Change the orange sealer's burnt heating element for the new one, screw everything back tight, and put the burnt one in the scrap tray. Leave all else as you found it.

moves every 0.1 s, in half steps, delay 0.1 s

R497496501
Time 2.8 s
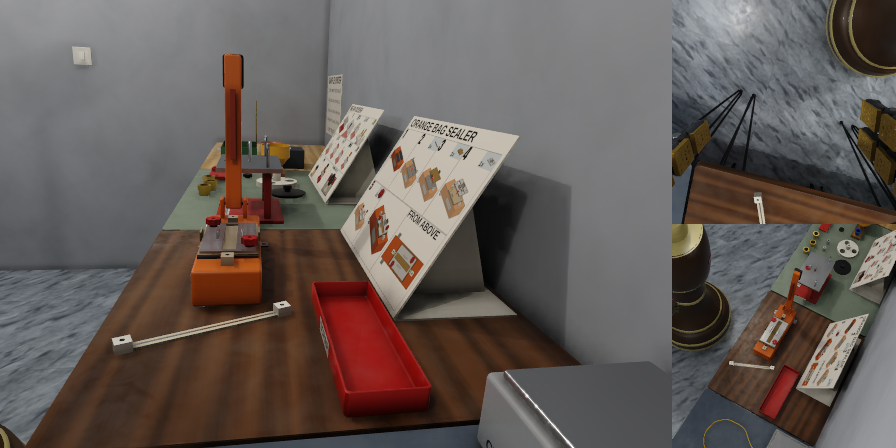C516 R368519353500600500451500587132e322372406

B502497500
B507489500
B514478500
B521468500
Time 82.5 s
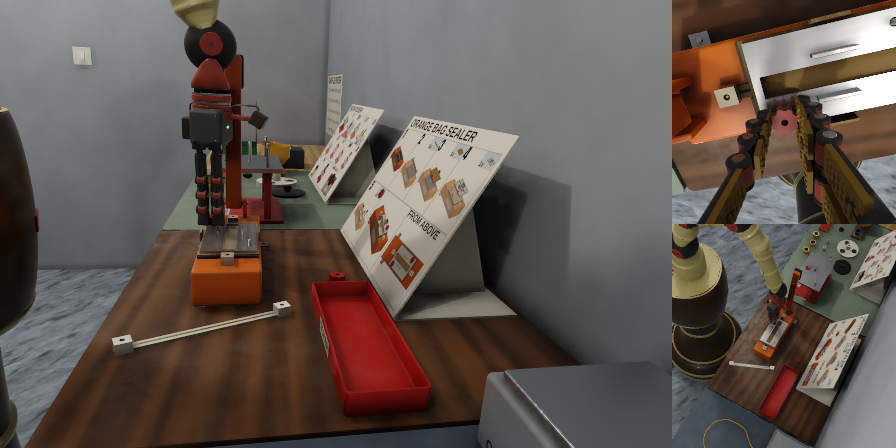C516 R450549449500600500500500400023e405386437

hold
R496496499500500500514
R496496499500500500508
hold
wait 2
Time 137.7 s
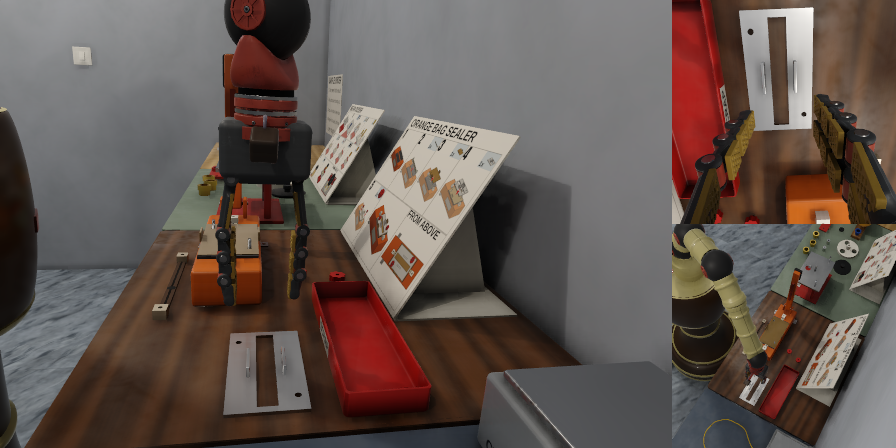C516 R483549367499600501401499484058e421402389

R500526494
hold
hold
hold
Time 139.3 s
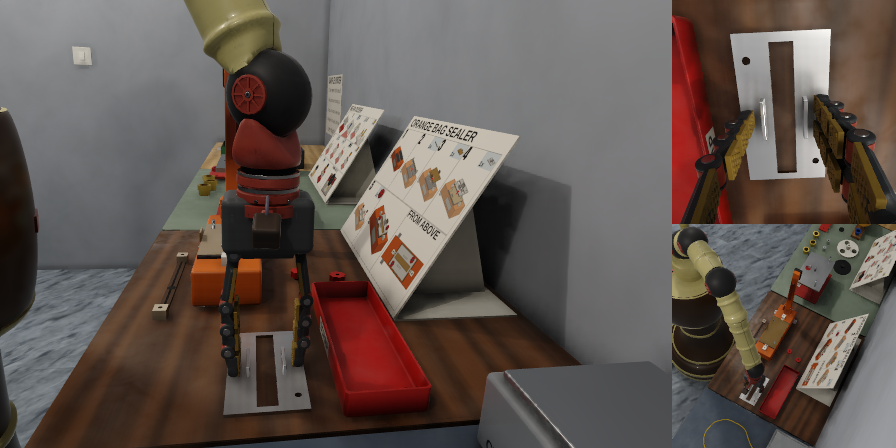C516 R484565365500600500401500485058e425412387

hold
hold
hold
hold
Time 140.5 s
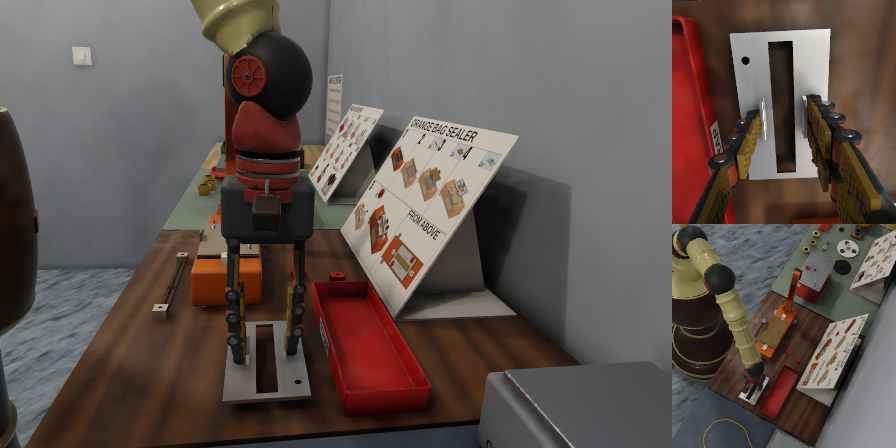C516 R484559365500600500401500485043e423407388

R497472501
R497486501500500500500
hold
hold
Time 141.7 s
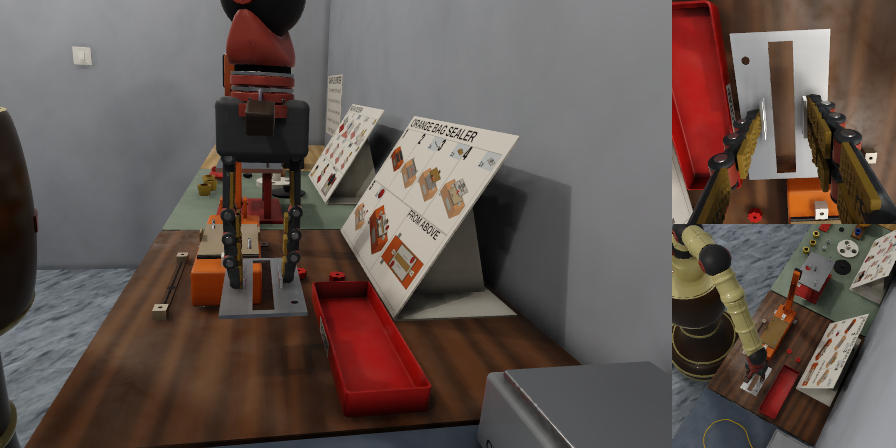C516 R480542376500600500401500485043e415392397

R468494599
R467496599
R466496596
R466494596
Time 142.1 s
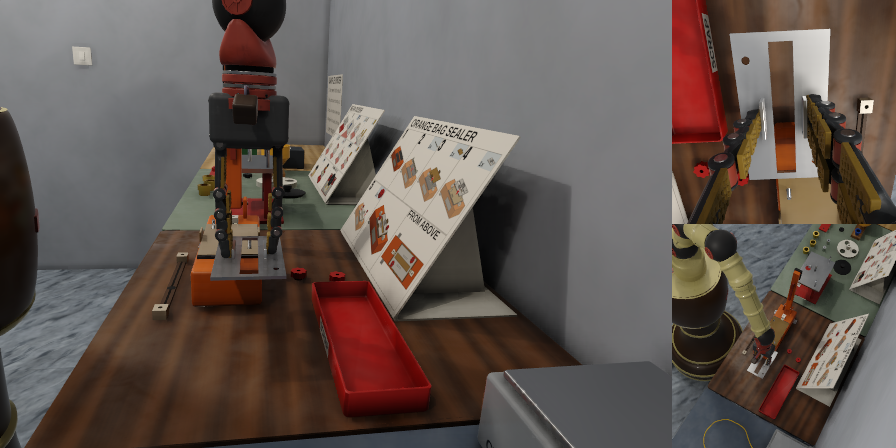C516 R473541397500600499401500485043e412388408

R465496598
R467496599
R467496599
R468496595
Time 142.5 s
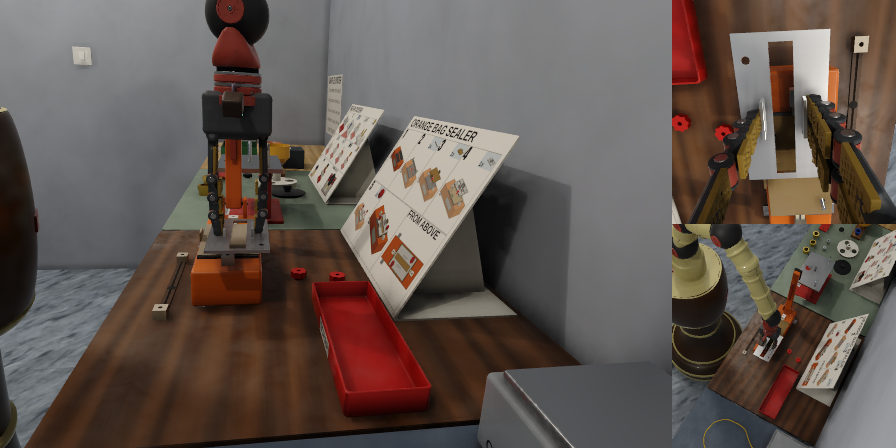C516 R467541416500600499401500485043e409385417

R469496587
R474500569
R482502551
R489510532
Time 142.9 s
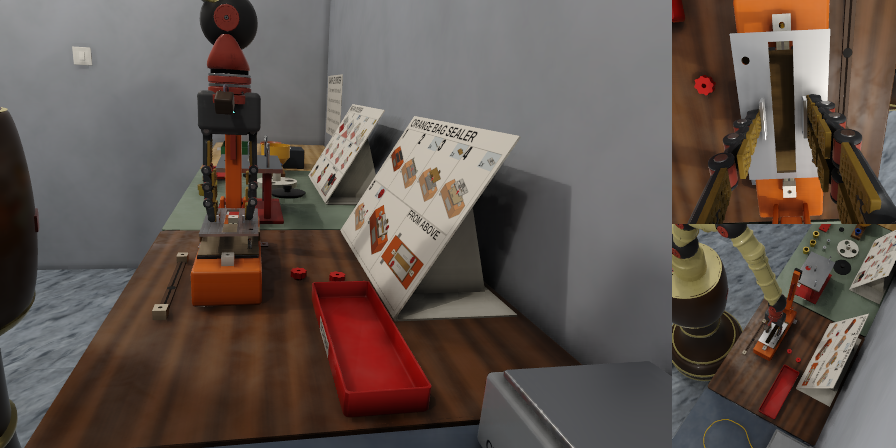C516 R461542433500600499401500485043e406383427

R493514519502498501500
R496510509
hold
R498496499
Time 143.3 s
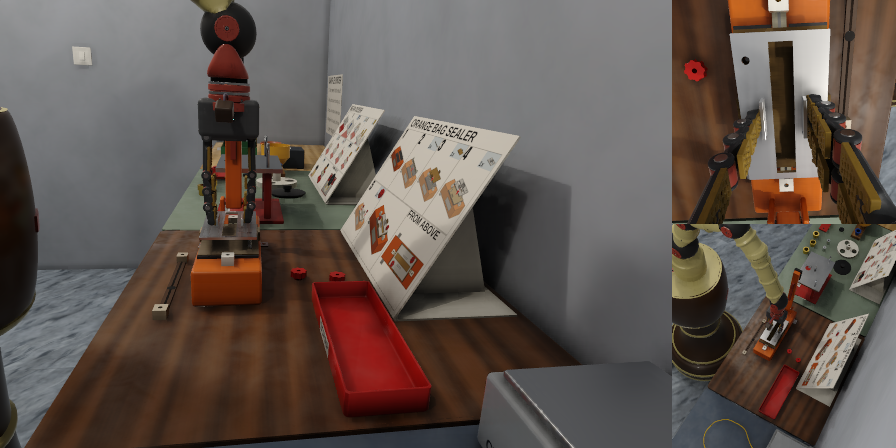C516 R460545437500600500401500485043e407385429

hold
hold
R498502499500502500500
R498506499
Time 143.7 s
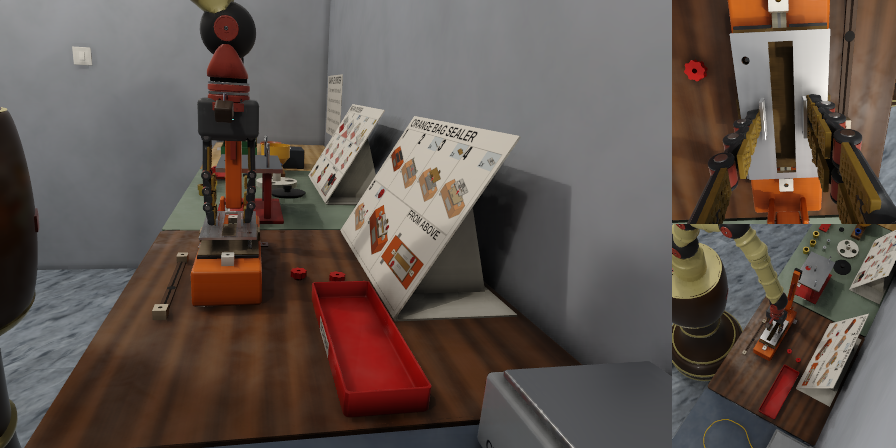C516 R460545437500600500401500485043e408385429

R498506499
R498506499
R498506499
R498506499
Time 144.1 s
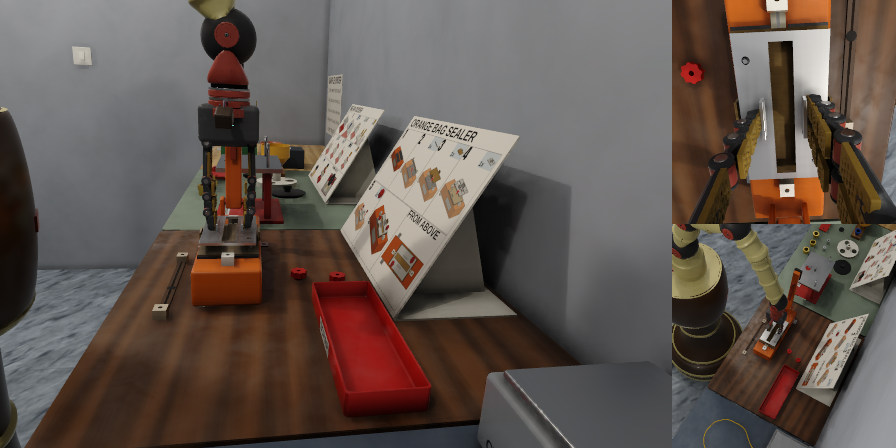C516 R460547436500600500401500485043e409387429

R498506499
R497506501
R497506501
R498506499
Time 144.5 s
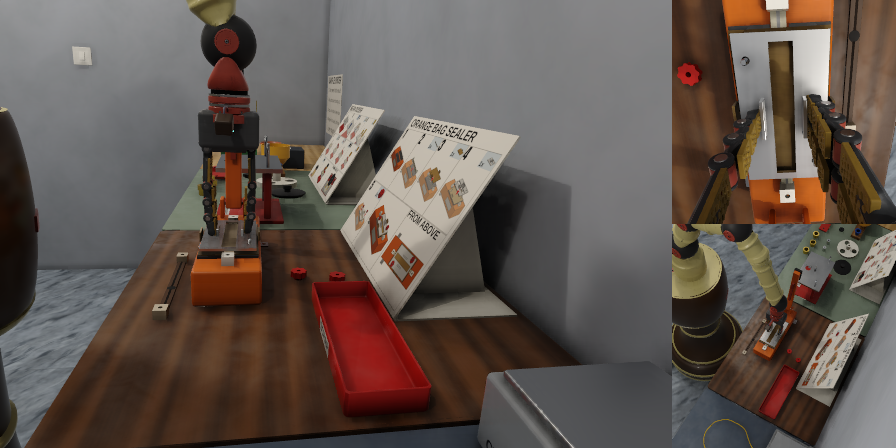C516 R460549437500600500401500485043e410388430

hold
hold
R497496501
hold
hold
R498496499
hold
hold
R497496501500500500515
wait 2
R498496499
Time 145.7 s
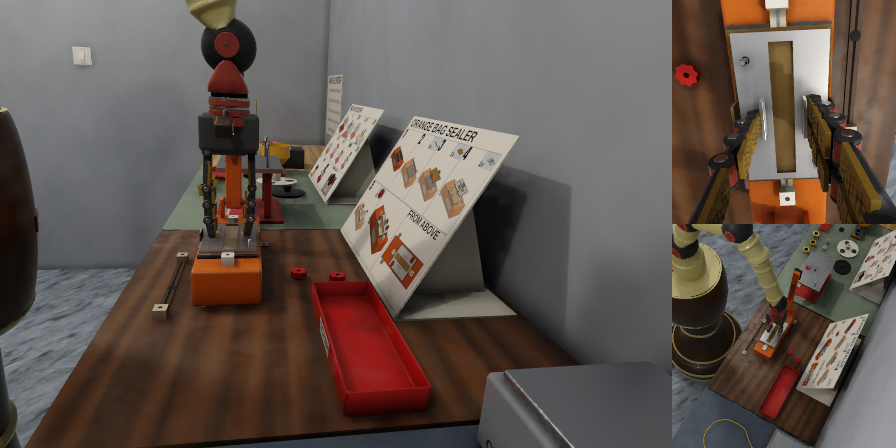C516 R460550437500600500401500485043e411389430

hold
hold
hold
hold
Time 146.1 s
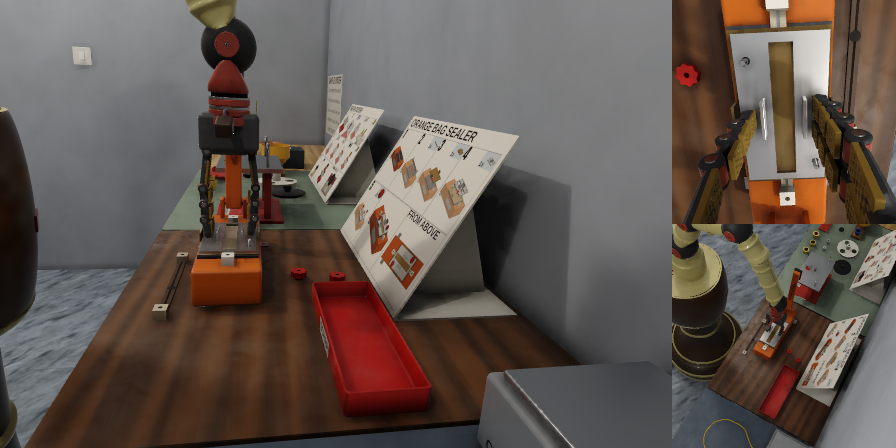C516 R460550437500600500401500485058e411389430

R497490501
R497476501
R510466497500498500482
R533462494500496500500
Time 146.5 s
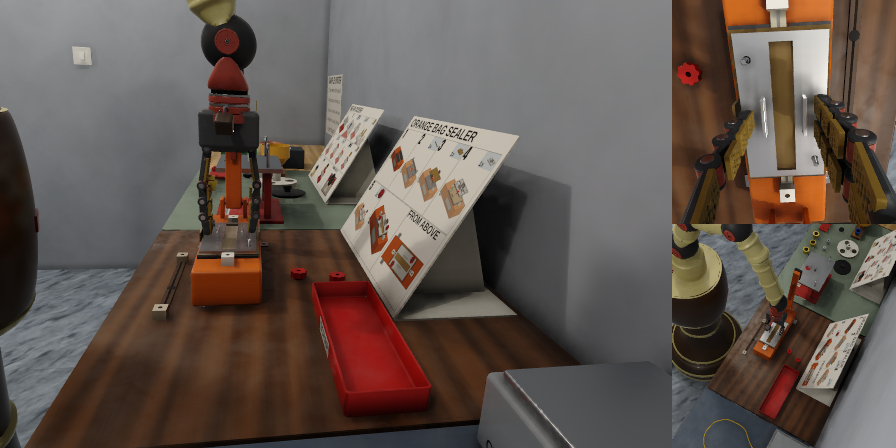C516 R460547437500600500401500485058e409386429

R560472490500496500500
R580488485500494500500
R588502484500492500500
R590510485501492498500
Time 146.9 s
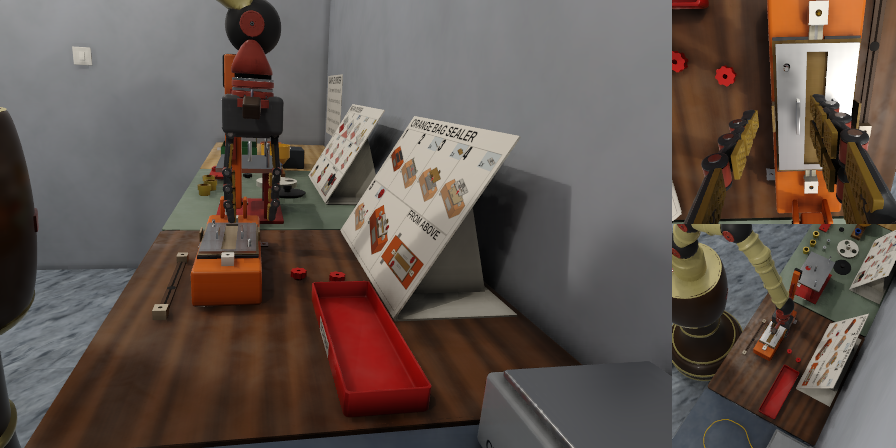C516 R472543435499600500402499482047e412388428

R574522487499492497500
R549542490
R524550495499498497500
R504540500
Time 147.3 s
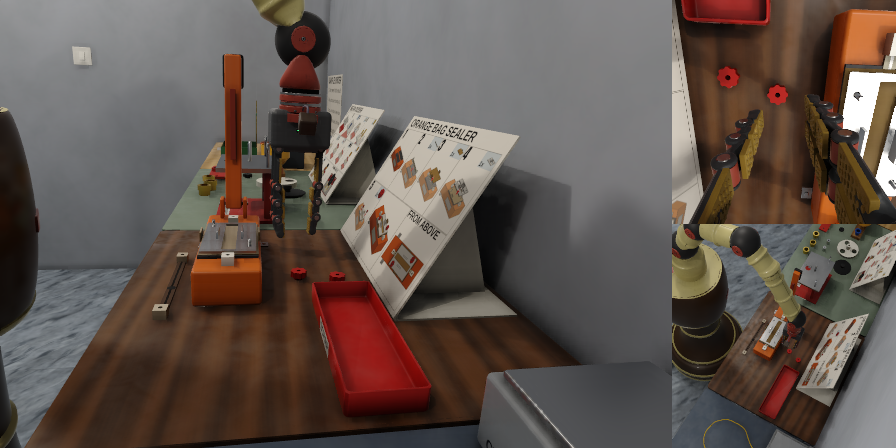C516 R488549432499600500403499477040e423398427

R497522501
hold
hold
hold
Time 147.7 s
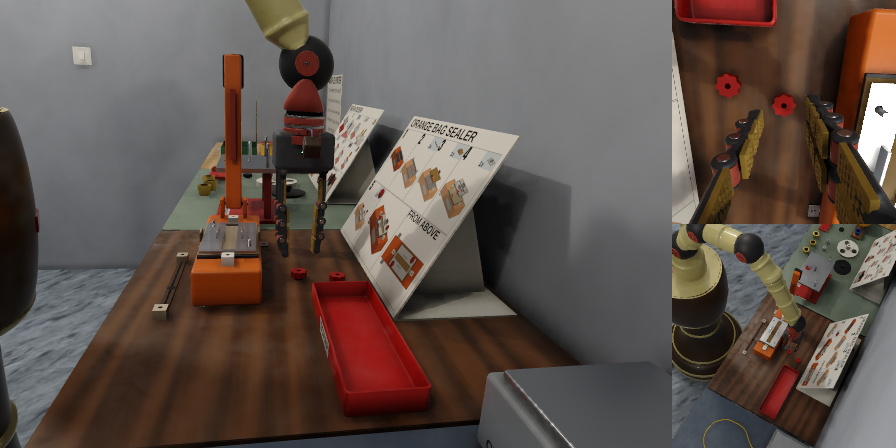C516 R489555432500600500403500476040e425403427

R497498501
R497506501
R497520501
R497530501
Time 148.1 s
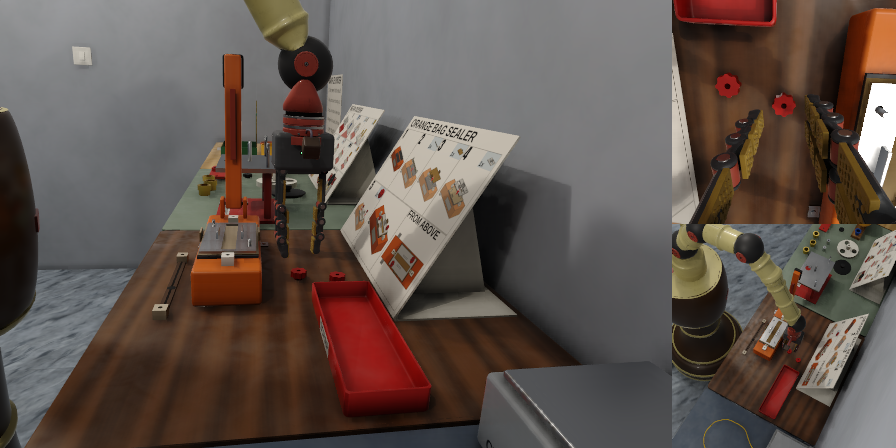C516 R489556432500600500403500476040e426403427

R497534501
R497532501
R497528501
R498516499
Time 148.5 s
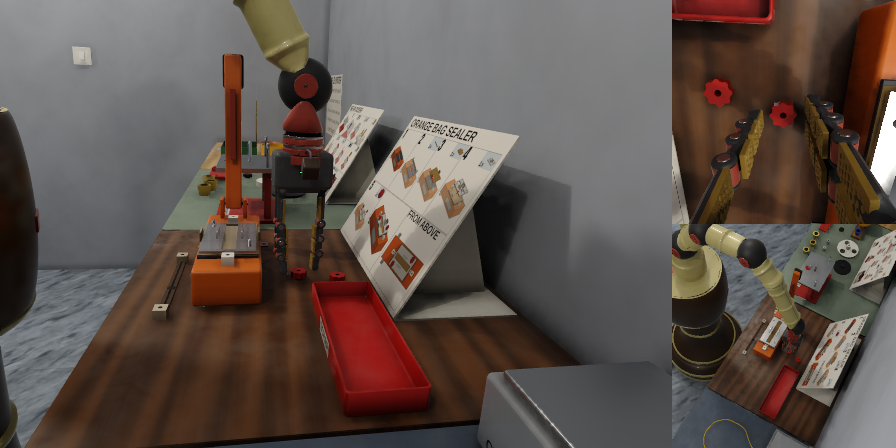C516 R490564432500600500403500476040e429410427

R496506500
hold
R497496501
R498496499500500500478
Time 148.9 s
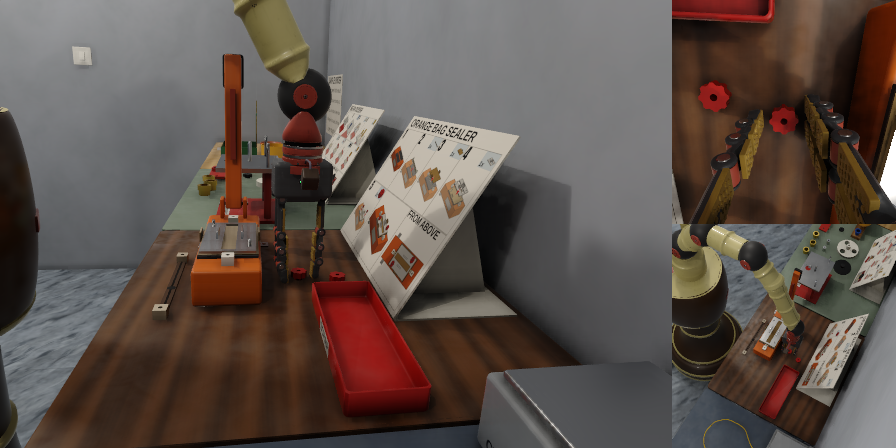C516 R489566432500600500403500476040e430411427

hold
hold
R497496501
hold
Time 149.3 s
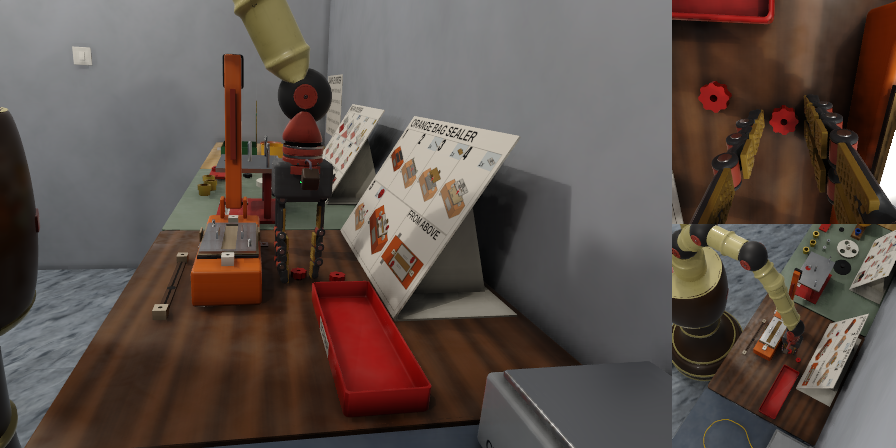C516 R489566432500600500403500476033e430411427

hold
hold
hold
hold
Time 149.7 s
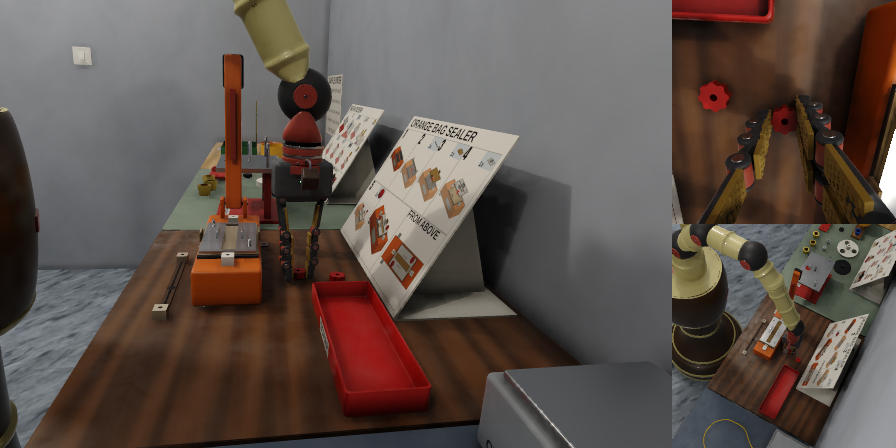C516 R489566432500600500403500476023e430411427

R497496501500500500494
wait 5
R498478499
R498460499
R500454500
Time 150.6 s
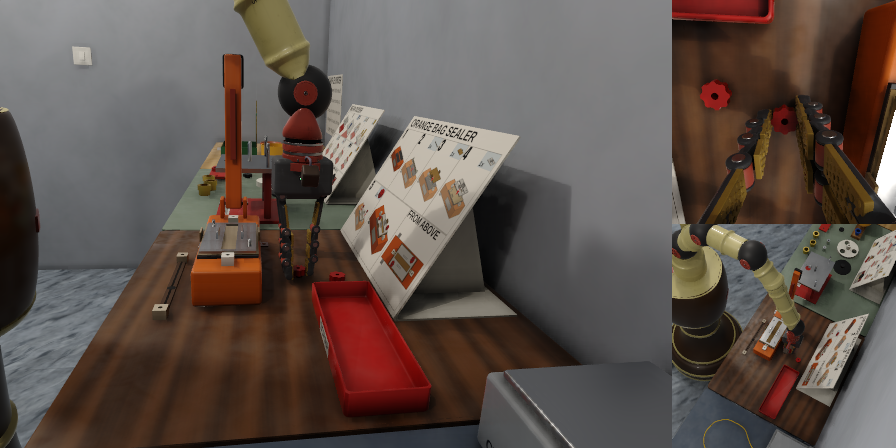C516 R489563432500600500403500476023e428408427

R497460501
R499474502
R497490501
hold
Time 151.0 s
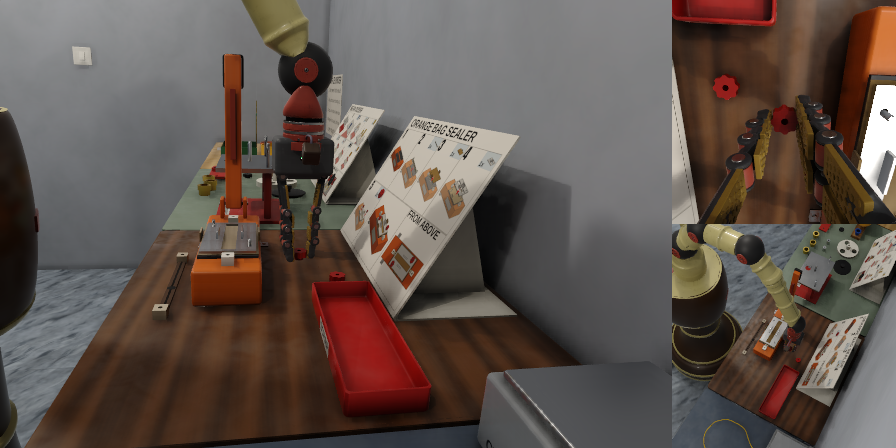C516 R489558432500600500403500476023e427404427

hold
R497480501
R496460500
R492434503
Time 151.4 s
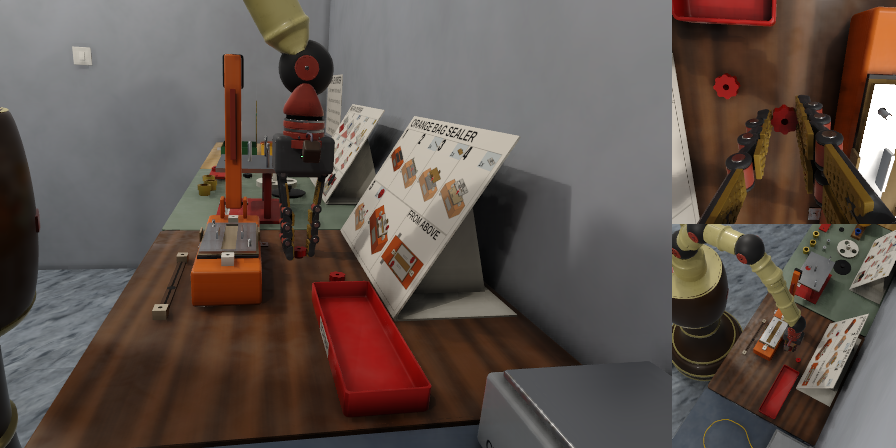C516 R489554432500600500403500476023e425402427

R479424509500498500500
R451440525
R424468538500498500500
R410488546500496500500
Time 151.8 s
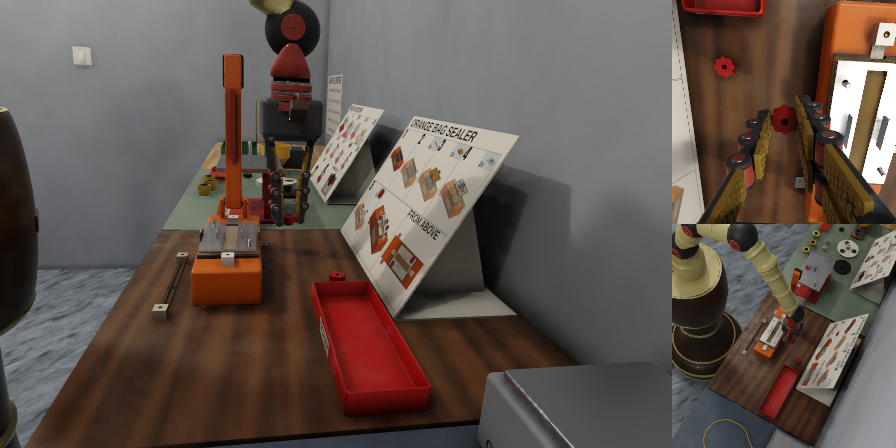C516 R482543435501600500403501476023e418393428

R407494549
R405498548501496503500
R410496546
R422498539501498503500
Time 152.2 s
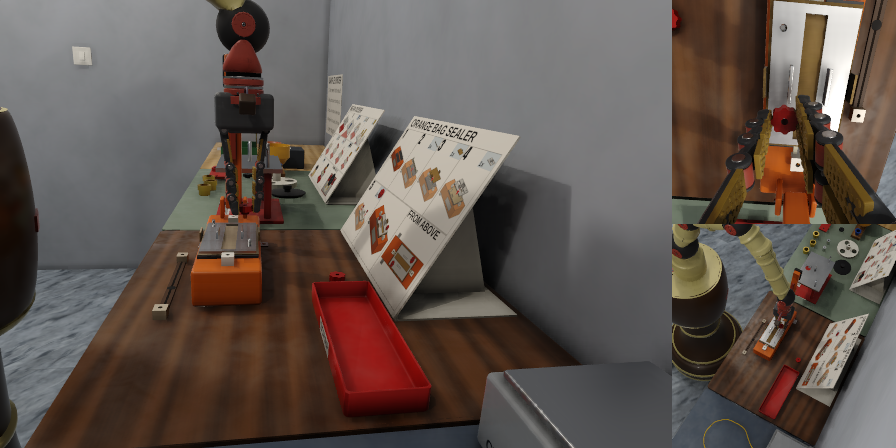C516 R462542445501600500404501473023e408385433

R433500531
R452506522502498501500
R472510515
R486508507
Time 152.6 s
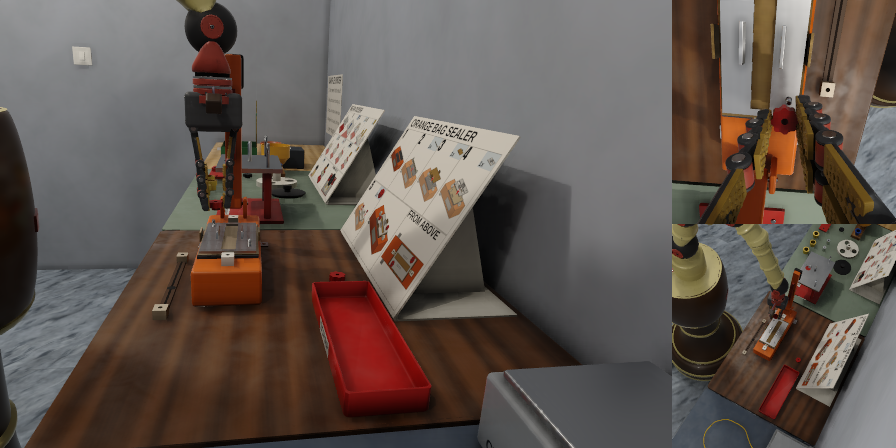C516 R450544452501600500404501471023e401383438

hold
hold
R497496497
hold
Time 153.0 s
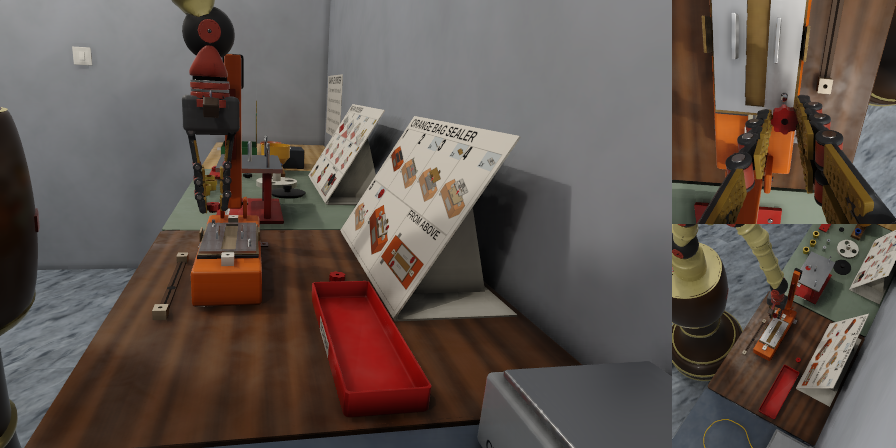C516 R449544452500600501404501472023e401383438

hold
hold
R499498497
hold
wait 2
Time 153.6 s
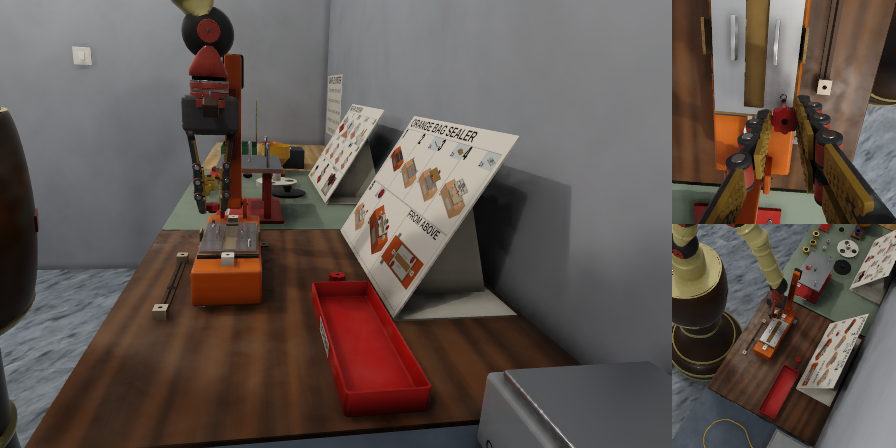C516 R449544452500600501404501472023e401383438

R499498497
R500500494
R502500490497500501500
R502500490
R502500490
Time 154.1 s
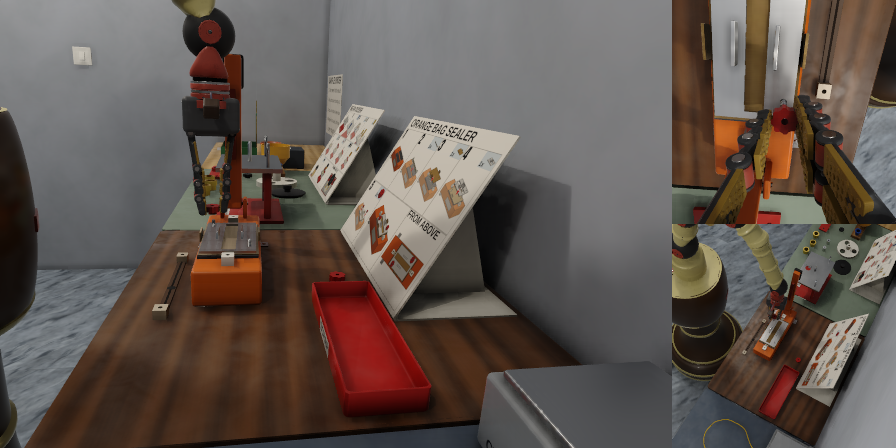C516 R450545450500600499404500471023e402383438

R502500490
R501502492
R500504496
R500506500
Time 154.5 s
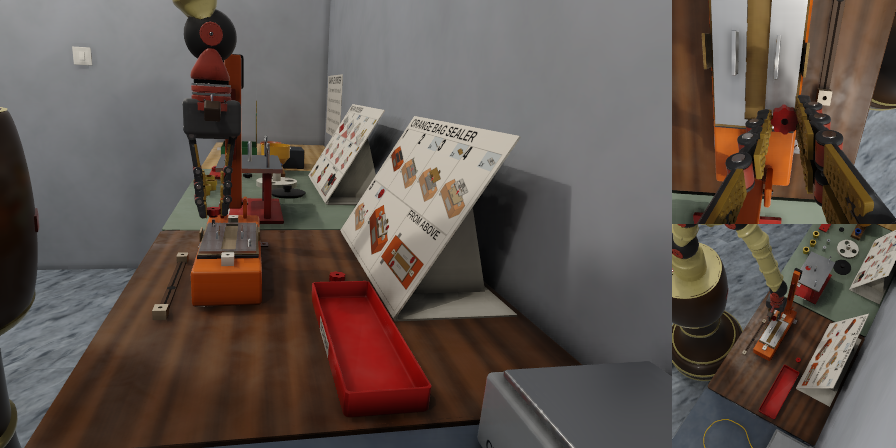C516 R450546449500600499404500472023e403384437

R499506502
R498506499
R498496499
hold
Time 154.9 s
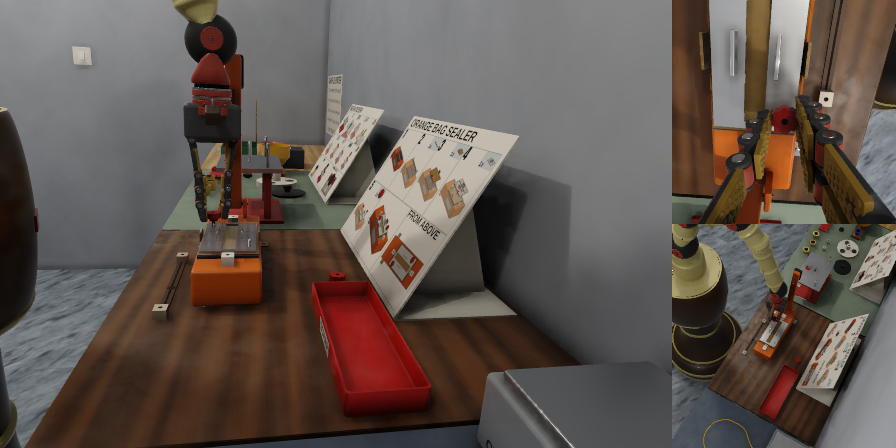C516 R450547449500600499404500472023e404385437

hold
hold
R498498499
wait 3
R498500499
hold
R498502499
hold
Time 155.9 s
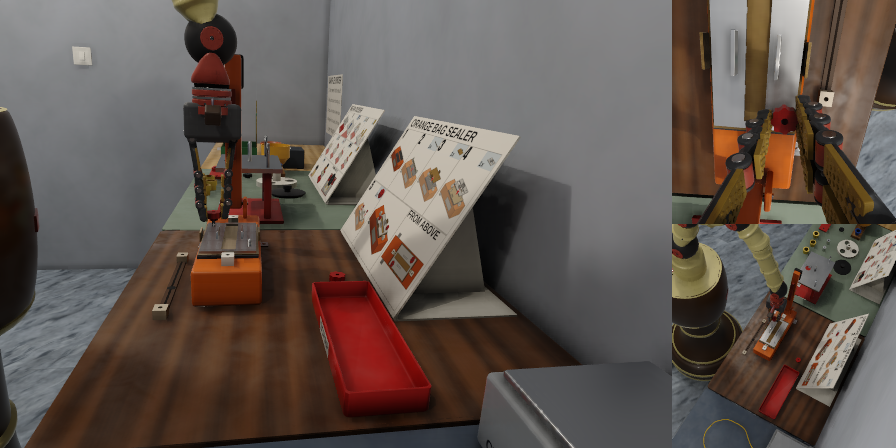C516 R450548449500600499404500472023e404385437

hold
hold
R498498499
R498500499
R499502497
